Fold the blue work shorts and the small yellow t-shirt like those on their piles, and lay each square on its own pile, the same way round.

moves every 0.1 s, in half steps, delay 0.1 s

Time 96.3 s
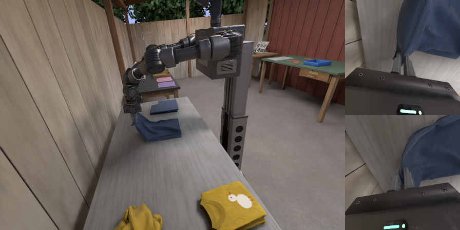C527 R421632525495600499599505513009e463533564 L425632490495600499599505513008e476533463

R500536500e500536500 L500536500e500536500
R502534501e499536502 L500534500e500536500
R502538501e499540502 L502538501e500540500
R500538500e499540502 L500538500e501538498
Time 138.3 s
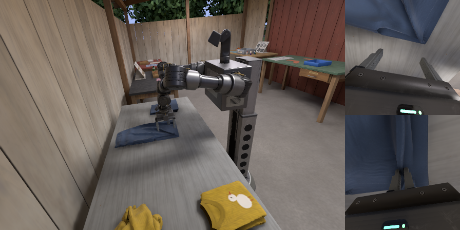C527 R478670544500600500483500599010e476567595 L478646485500600500598500520100e501548436

hold
R502504501500500500496
hold
R499506502500500500503
hold
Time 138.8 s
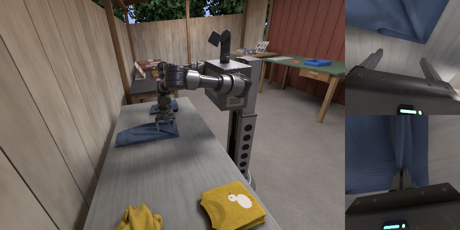C527 R478670544500600500483500599004e476567595 L478646485500600500598500520100e501548436

R501504503500500500495
hold
hold
hold
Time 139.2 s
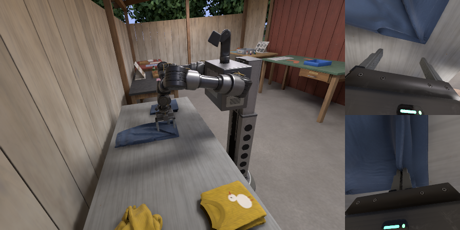C527 R478670544499600499483501599004e476567595 L478646485500600500598500520100e501548436

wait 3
R502506501
hold
hold
R499500502494500498500
R499500504490500497500
R500498506489500496500 L499500502
R501492509487500496500
